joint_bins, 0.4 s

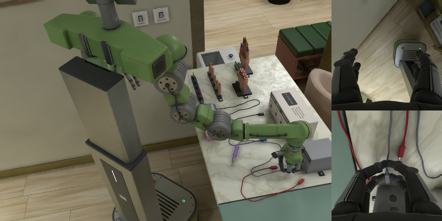R joints 64 13 32 52 138 121 25, 290 -636 33, -2 1 -100, 65 76 0, 0, tips 18 -4 145, 18 6 146, -18 12 146, -18 -10 146. L joints 34 -40 67 84 57 -143 113, 328 360 103, 0 0 -100, 0 -100 0, 126, tips 18 74 147, 18 -74 147, -18 -74 147, -18 74 147. Torso joints 756. Base. Camera -593 -778 1227, 52 49 -70, 60 -79 -11

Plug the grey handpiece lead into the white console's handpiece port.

101 111 152 142 104 167 137 0 128 128 128 128 128 128 128 128 128 128 128 128 128 128 128 128 128 128 128 255 128 128 128 128 128 128 128 128 128 128 128 128 128 128 128 128
